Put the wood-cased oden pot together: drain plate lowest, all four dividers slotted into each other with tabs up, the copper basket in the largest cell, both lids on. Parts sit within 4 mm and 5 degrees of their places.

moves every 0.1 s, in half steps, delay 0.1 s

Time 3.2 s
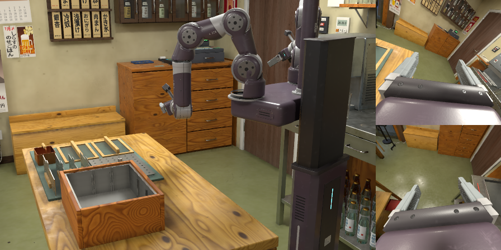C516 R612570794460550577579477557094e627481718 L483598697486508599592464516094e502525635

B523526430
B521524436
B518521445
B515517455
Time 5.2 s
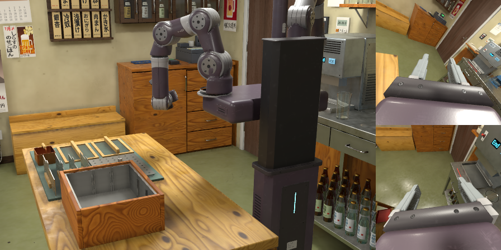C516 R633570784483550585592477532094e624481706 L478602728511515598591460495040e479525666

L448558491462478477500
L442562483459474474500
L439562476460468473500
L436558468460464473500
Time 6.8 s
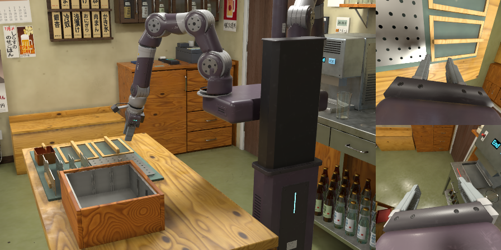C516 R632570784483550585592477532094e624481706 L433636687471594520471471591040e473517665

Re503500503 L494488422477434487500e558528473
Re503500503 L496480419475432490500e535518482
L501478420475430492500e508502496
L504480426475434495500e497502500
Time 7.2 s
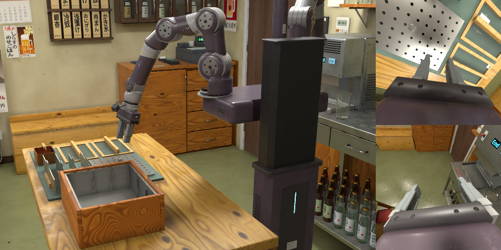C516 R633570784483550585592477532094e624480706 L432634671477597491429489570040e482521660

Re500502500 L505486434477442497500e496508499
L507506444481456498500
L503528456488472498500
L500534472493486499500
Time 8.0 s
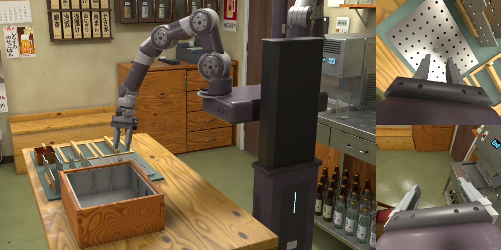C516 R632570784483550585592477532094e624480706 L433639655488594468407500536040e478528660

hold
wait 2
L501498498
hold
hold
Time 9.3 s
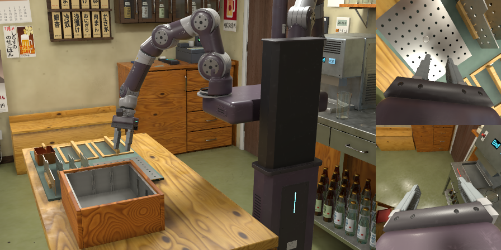C516 R632570784483550585592477532094e624480706 L434638653488594468407500536040e479527658

L526518441e486494476
L515538453498500499500
L504548467
L498546477
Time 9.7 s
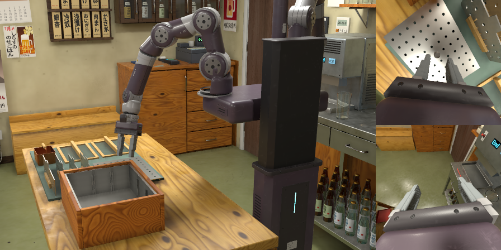C516 R633570784483550585592477532094e625480706 L439642641489594468406501535040e477527653

L496534486e483528496
Re498502496 L498524490e484518497
L498512496
hold
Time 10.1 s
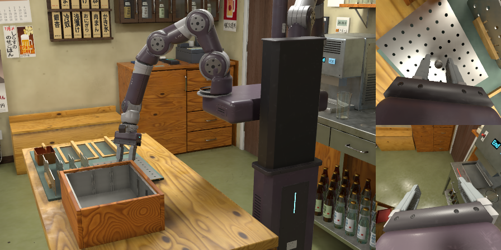C516 R632569784483550585592477532094e624480706 L438650638489594468406501535040e474533651

hold
L500498500500500500460
hold
hold
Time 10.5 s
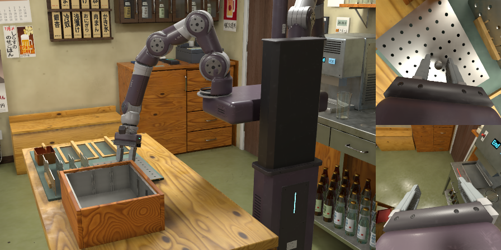C516 R632569784483550585592477532094e624480706 L438651638489594468406501535028e473534651

hold
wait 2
L501486498
L503472500
L500446500
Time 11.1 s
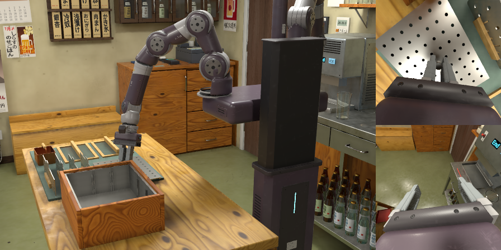C516 R632569784483550585592477532094e624481706 L438649637489594468406501535017e474533651

L502420501
L501394498
L501378493
L495388462
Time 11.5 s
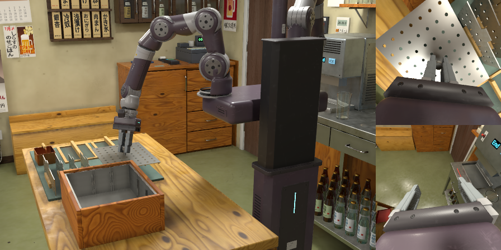C516 R632569784483550585592477532094e624480706 L438632638489594468406501535017e478520651

L489408426
L485446389499500502500
L485476371
L489492362
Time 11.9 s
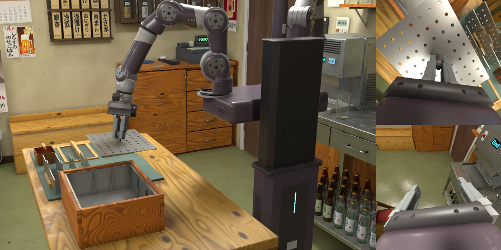C516 R632570784483550585592477532094e624480706 L435617621488594469407500536017e483506642

L494492360
L499492359497500500500
L504490360
L505490362
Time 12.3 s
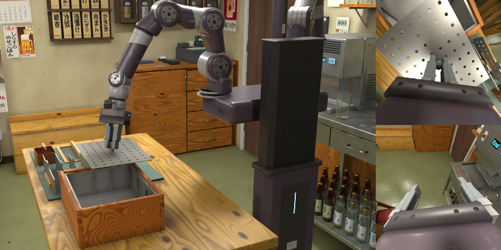C516 R632569784483550585592477532094e624480706 L434616592488594469407500536017e480506627

L509490363
L509492373
L510494387497500500500
L510504410
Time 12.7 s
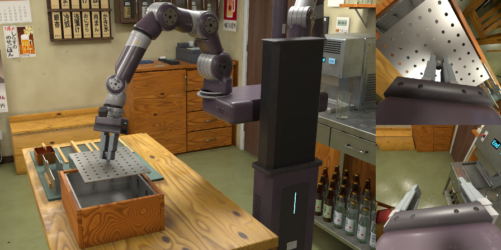C516 R632569784483550585592477532094e624480706 L435616565488594469407500536017e479508611

L508514434
L505520465499500502500
L503516487
L501508498
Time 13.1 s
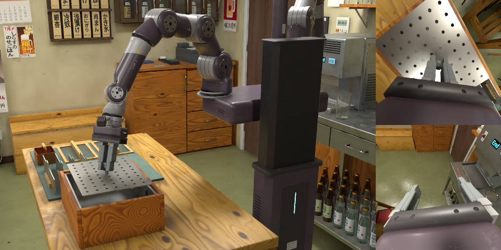C516 R632569783483550585592477532094e624480706 L436620553488594469407500537017e478513602

hold
hold
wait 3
L502494504
hold
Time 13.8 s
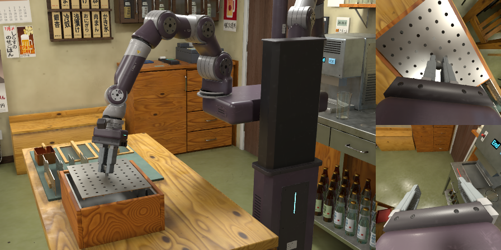C516 R632569784483550585592477532094e624480706 L436621553488594469407500537017e478514602

hold
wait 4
L503506505502500507500
L504516508504500511500
L505526507505500512500
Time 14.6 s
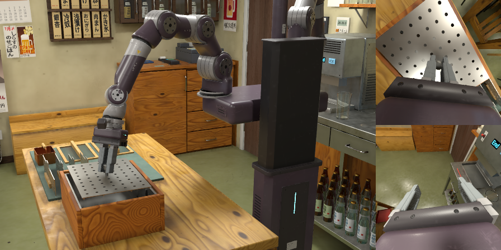C516 R632569784483550585592477532094e624480706 L436621553486594469407498537017e478514601

L505530504504500511500
L503530503502500507500
L503522503
L506512502500500503500
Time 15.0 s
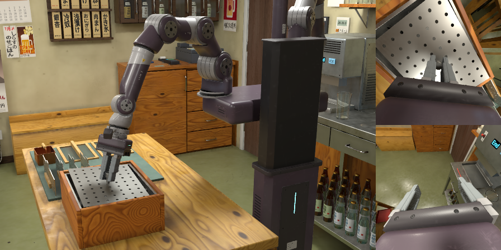C516 R632569784483550585592477532094e624480706 L437629554479594472407490536017e478517598

L507502501499500502500
L507502501498500496500
L504502501498500490500
L500504503496500486500
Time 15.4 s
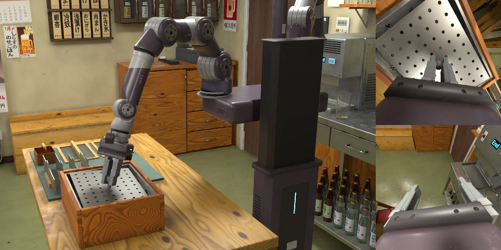C516 R632569784483550585592477532094e624480706 L438631554479594472407491536017e478520598

L500504503496500486500
L502500504498500490500
hold
L503494503
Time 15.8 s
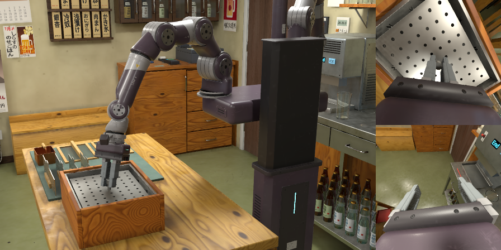C516 R632569784483550585592477532094e624480706 L438633554488595470407500536017e476523600

hold
L503496503
L500506503
L499520504
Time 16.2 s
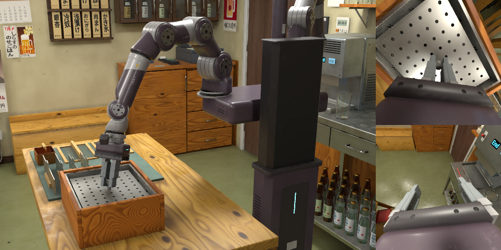C516 R632569784483550585592477532094e624481706 L438633554488595470407500536017e476523600

L499540504
Re502500501 L500552503e497552497
L502550504
L503540503
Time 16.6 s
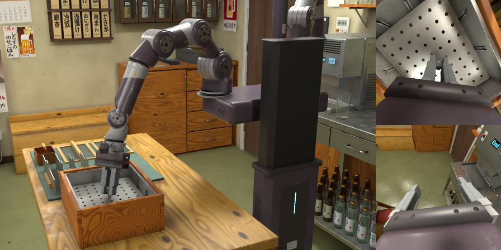C516 R632569784483550585592477532094e624480706 L437641554489595470407501536017e475530599

L502526501
L503514503
hold
hold
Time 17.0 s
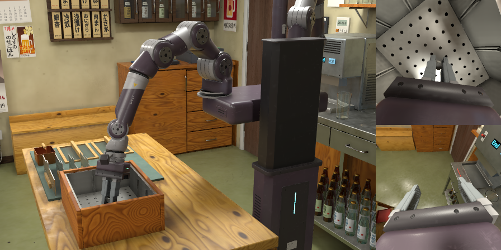C516 R632569784483550585592477532094e624480706 L437648554489595470407500537017e474537598

hold
L500500503
L500504503
hold
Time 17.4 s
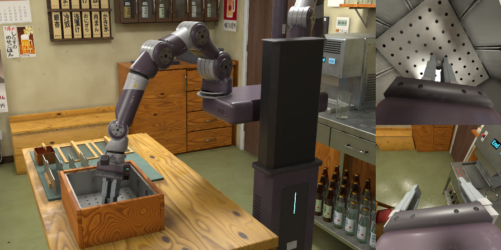C516 R632569784483550585592477532094e624480706 L437649554489595469407501536017e474537599

hold
hold
L500496500
hold
hold
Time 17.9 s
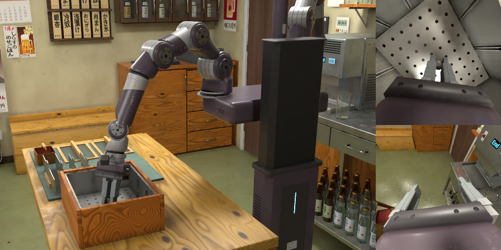C516 R632569784483550585592477532094e624480706 L437649554489595469407501536017e474537599

hold
L500500503500500500523
hold
hold
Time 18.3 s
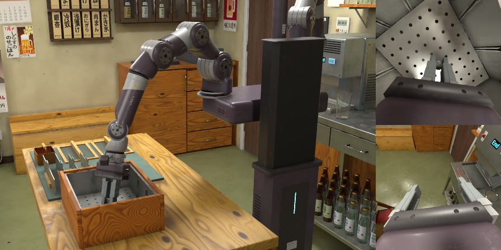C516 R632569784483550585592477532094e624480706 L437649554489595470407501536019e474537598

L502498501
hold
hold
L502490501
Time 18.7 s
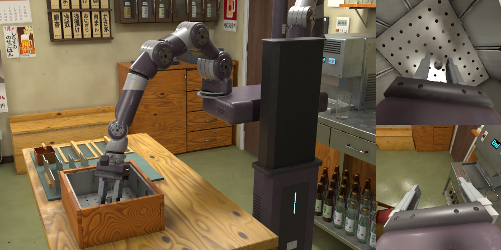C516 R632569784483550585592477532094e624480706 L437649554489595470407501537040e474537598

L503480503
L503456503499500502500
L502434504
L495408506502498501500
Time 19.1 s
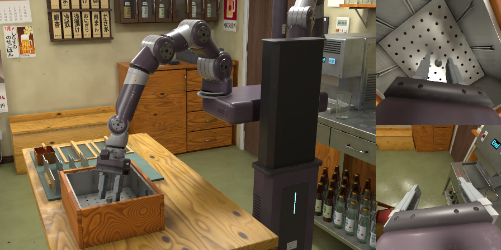C516 R632569784483550585592477532094e624480706 L437642554488594469407500536040e475533599

L484394516504494501486
L456406541510486510500
L428436568516478521500
L409470586519474534500
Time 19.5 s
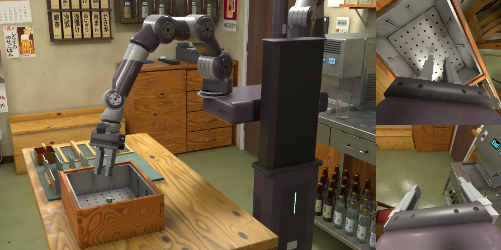C516 R633569784483550585592477532094e624480706 L431624560485595472405493530026e476517603

L401492592521474541500
L403502596522472533500
L406502601523470522500
L409504607524468515500
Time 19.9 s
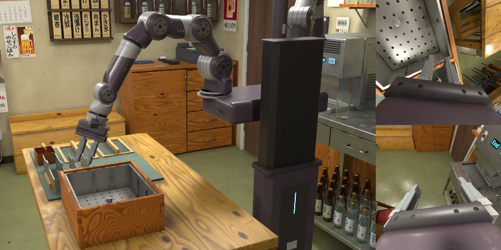C516 R632569784483550585592477532094e624480706 L411622579468593481405468507026e471515611

L415506609524468509500
L423506610524466493500
L432508605525466476500
L444508594524468465500
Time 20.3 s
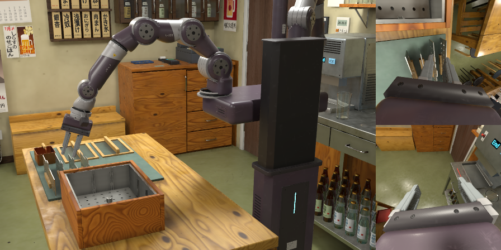C516 R632569784483550585592477532094e624480706 L395623600472595488407470479026e461520621

L457510581521474462500
L468520564514480473500
L477530543510486488500
L488528524507492495500
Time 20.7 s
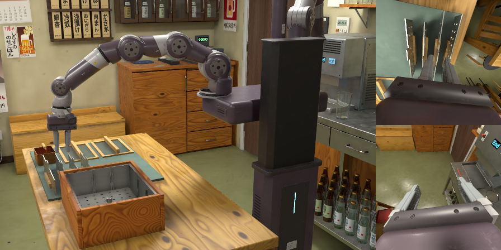C516 R632569784483550585592477532094e624480706 L386627616496600497408495460026e450535628

L498520509
L502510501
hold
L501498498500500500500
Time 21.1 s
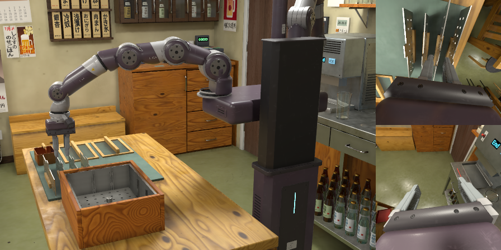C516 R632569784483550585592477532094e624480706 L385631618497600499409497458026e447542629

hold
hold
hold
hold
hold
L503498500
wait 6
L502506501
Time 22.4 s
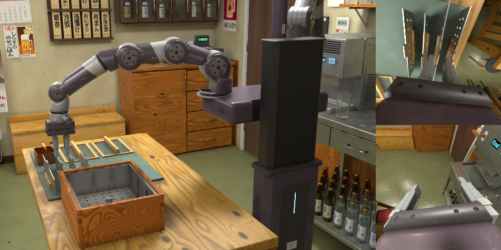C516 R632569784483550585592477532094e624480706 L385631618498600499409497458026e447542629

L502518501
L502536501
L500546500500502500500e492538501
L500548500e490538500
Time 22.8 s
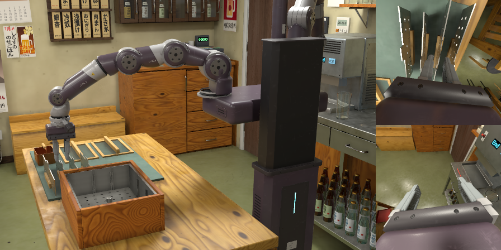C516 R632569784483550585592477532094e624480706 L385637618498600499409498458026e447546629

L500540500500500500500e493532499
L500528500
L502518501
L503508500
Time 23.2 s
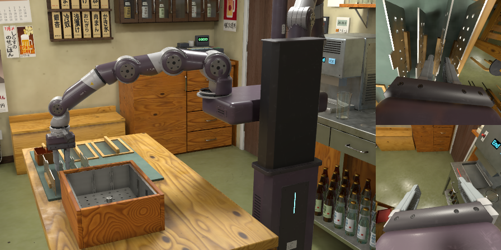C516 R632569784483550585592477532094e624481706 L384645618498600499409498458026e445553629

hold
hold
L502498501500500500474
hold
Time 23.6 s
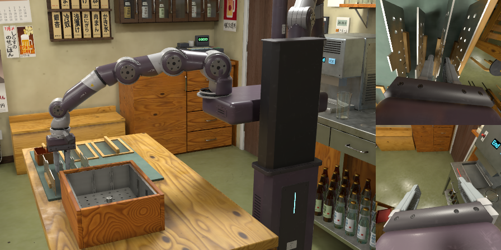C516 R632569784483550585592477532094e624480706 L385645618498600499409498458026e445554629

hold
hold
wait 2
L503486500
L503472500
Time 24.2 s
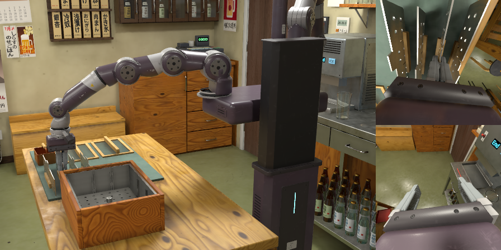C516 R632569784483550585592477532094e624480706 L385646618498600499409498458007e445555629

L502448501499500502500
L503426500499500504500
L501400498499500507500
L505384494498500509500
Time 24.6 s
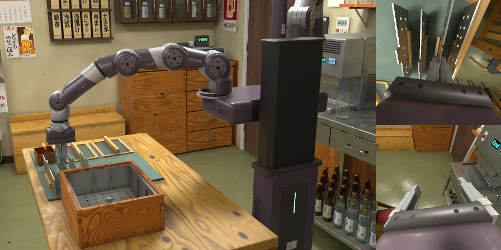C516 R632569784483550585592477532094e624481706 L384637618497600498409496458007e446545629

L517382470498500509500
L534398440
L554432410500502500500
L566464391498502496500
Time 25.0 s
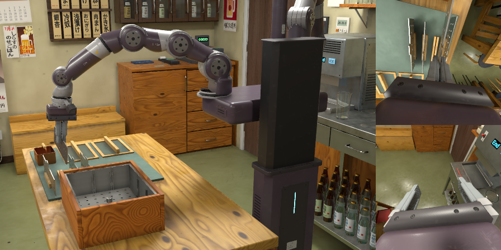C516 R632570784483550585592477532094e624481706 L387615612491600497410491458007e452524626

L576486386499500494500
L578492386498500493500
L580492390498500493500
L583492392498500493500
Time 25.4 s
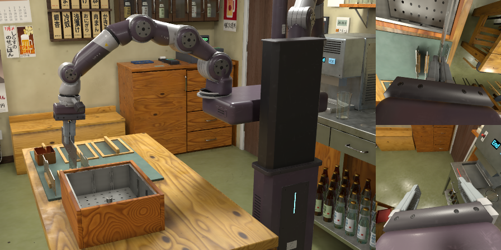C516 R632569784483550585592477532094e624480706 L402610589494600497409494460007e460517614

L588492393
L588492396499500494500
L582494407498500493500
L575494419
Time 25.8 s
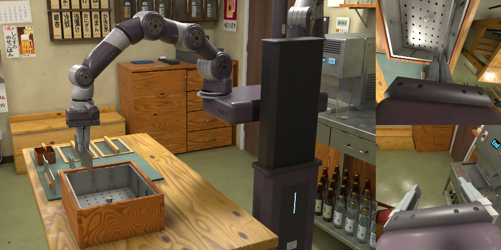C516 R632569784483550585592477532094e624480706 L419609567498600497408497460007e468515603

L563498436498500496500
L551502451498500496500
L533508470
L517512486
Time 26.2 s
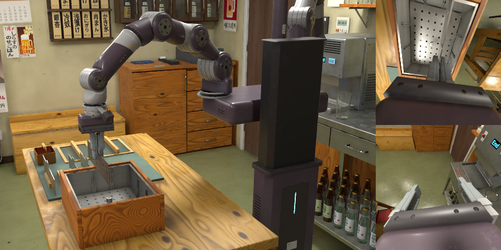C516 R632569784483550585592477532094e624480706 L432609552501600496408500460007e474515595

hold
L502500501
hold
hold
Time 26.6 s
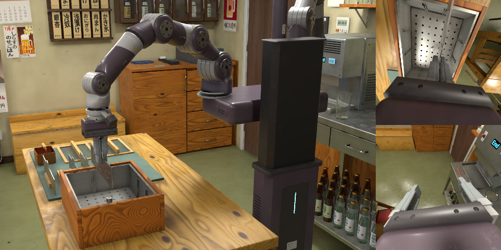C516 R632569784483550585592477532094e624480706 L434612550502600496408500460007e475516594

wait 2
L499496504
hold
L502496504
hold
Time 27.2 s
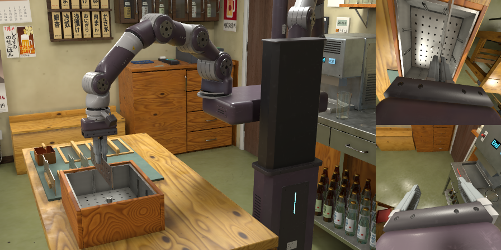C516 R632569784483550585592477532094e624480706 L434612550502600496408500460007e475516594

hold
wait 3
L502506501500502500500
L503516500501502498500
L503526500
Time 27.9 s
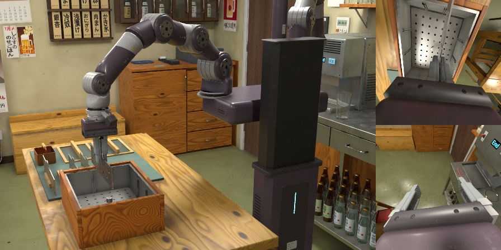C516 R632569784483550585592477532094e624480706 L434612550502600496408500460007e475517594

L501532498
L500528500502500501500
L502520504
L502510507
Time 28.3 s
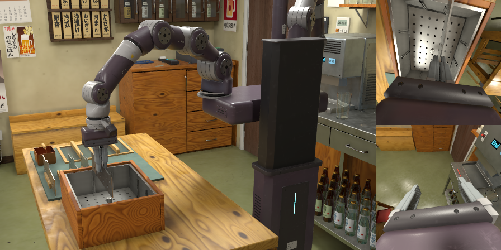C516 R632569784483550585592477532094e624480706 L434619550502600497408501461007e473521592

L500506510
L499506507504500501500
L500510503506500502500
L503514500506500502500
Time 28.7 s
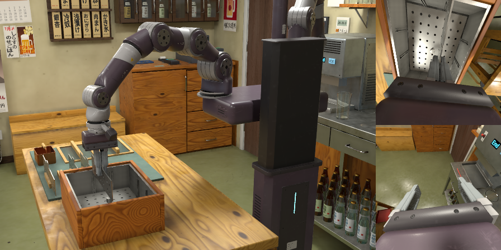C516 R632569784483550585592477532094e624480706 L434621551502600498408501461007e473523591

L503514500
L503512500
L502508501
L502504501
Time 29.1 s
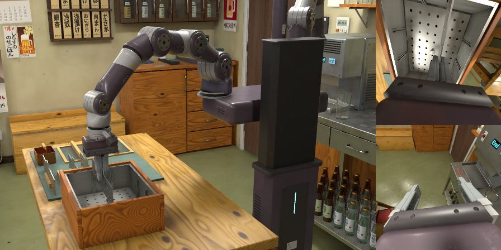C516 R632569784483550585592477532094e624480706 L434625550501600501408502461007e473526590

hold
hold
hold
L503506503
L503520503
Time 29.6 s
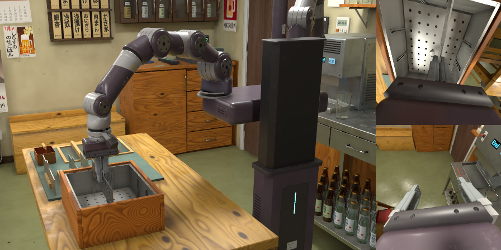C516 R632569784483550585592477532094e624480706 L434626550501600501408501461007e473527590

L503538503
L500548503500502500500
L500550503
L502540501
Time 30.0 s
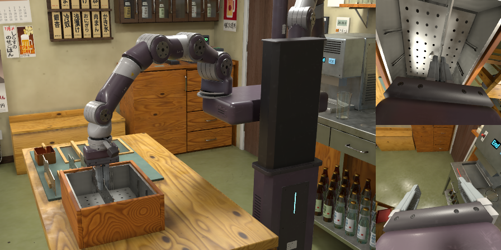C516 R632569784483550585592477532094e624480706 L435634550501600501408502461007e472532588

L503526503
L503514503
hold
hold
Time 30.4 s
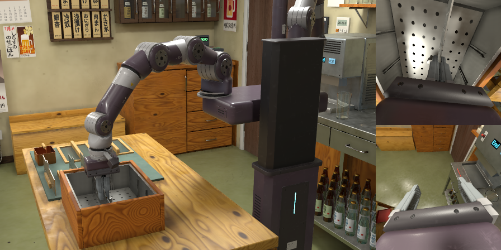C516 R632569784483550585592477532094e624480706 L435641550501600501408501461007e471538587

hold
L502498504500500500520
hold
hold
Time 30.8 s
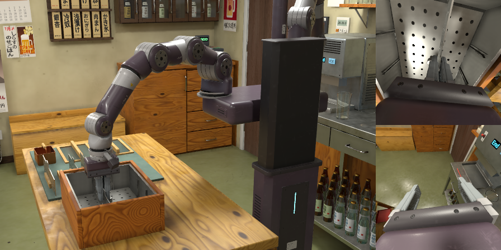C516 R632569784483550585592477532094e624480706 L435641550501600501408501460024e471538588

hold
L500498500
hold
hold
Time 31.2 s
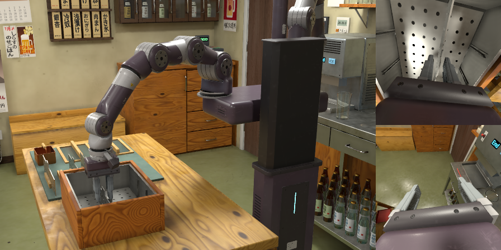C516 R632569784483550585592477532094e624480706 L435641550501600501408501461027e471538588

hold
L500486503
L500472503
L502450501
L503434503
